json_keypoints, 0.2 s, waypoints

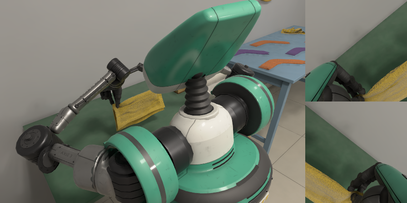R 474 -186 208, 1 0 -100, 100 -4 1, 0, tips 14 46 122, 26 57 127, 5 61 124, -10 43 56, -22 42 51. L 485 29 206, 0 -1 -100, -100 5 0, 0, tips 15 -36 124, 24 -49 125, 6 -50 125, -10 -43 56, -22 -42 51. Base. Camera -232 380 694, 68 -51 -53, -62 -78 -4
{"right": {"points": [472.7, -186.1, 328.2, 463.6, -185.5, 208.1, 483.6, -186.3, 208.3], "thumb": [14.0, 46.3, 122.1], "index": [25.8, 57.3, 126.5], "middle": [4.9, 61.3, 124.3], "ring": [-10.4, 43.1, 55.7], "little": [-22.0, 41.9, 50.9]}, "left": {"points": [484.5, 30.2, 325.9, 474.9, 29.8, 205.9, 494.9, 28.9, 205.9], "thumb": [15.4, -36.0, 124.3], "index": [24.4, -49.3, 125.4], "middle": [5.7, -49.7, 125.5], "ring": [-10.3, -42.5, 55.9], "little": [-21.7, -42.0, 50.9]}, "base": [0.0, 0.0, 0.000]}

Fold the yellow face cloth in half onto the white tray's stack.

{"right": {"points": [472.2, -187.8, 327.8, 463.2, -187.3, 207.7, 483.1, -188.2, 207.9], "thumb": [19.1, 73.4, 107.0], "index": [19.7, 37.2, 117.9], "middle": [5.2, 48.8, 118.1], "ring": [-10.7, 43.5, 55.4], "little": [-21.6, 41.9, 50.9]}, "left": {"points": [484.4, 30.9, 325.6, 474.4, 31.0, 205.5, 494.8, 30.1, 205.6], "thumb": [19.8, -71.5, 107.0], "index": [18.2, -31.1, 116.4], "middle": [4.5, -32.3, 115.1], "ring": [-10.6, -42.8, 55.8], "little": [-21.3, -42.0, 50.8]}, "base": [-5.8, -43.6, 0.000]}
